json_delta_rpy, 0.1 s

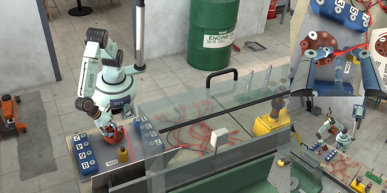R 425 -146 136, 10 54 -84, 98 -18 0, 30, tips 0 -24 147, 19 12 146, -20 12 146. Base. Camera 1617 -423 1280, -74 29 -60, 38 92 -3

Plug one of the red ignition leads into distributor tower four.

{"arm": {"position": {"x": 0.1, "y": 0.5, "z": -0.3}, "rotation": {"roll": -3.8, "pitch": 0.9, "yaw": 0.2}, "grip": 0.23}}
